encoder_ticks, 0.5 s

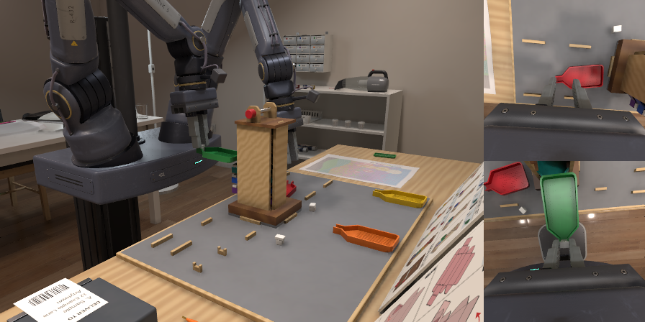R joints -5 27 46 132 -50 54 89, 278 -45 148, 13 -1 -99, -3 -100 1, 16. L joints -28 32 -16 120 -33 25 40, 424 131 90, 21 0 -98, -3 -100 0, 29. Torso joints 535. Base. Camera 853 -721 354, -54 80 -28, 83 56 -1
1986,2351,2571,3549,1482,2661,3064,16,1732,2411,1864,3414,1677,2337,2502,29,535,0,0,2048

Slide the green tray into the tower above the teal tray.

1963,2382,2552,3538,1451,2651,3095,0,1732,2412,1863,3415,1677,2335,2502,29,536,0,0,2048
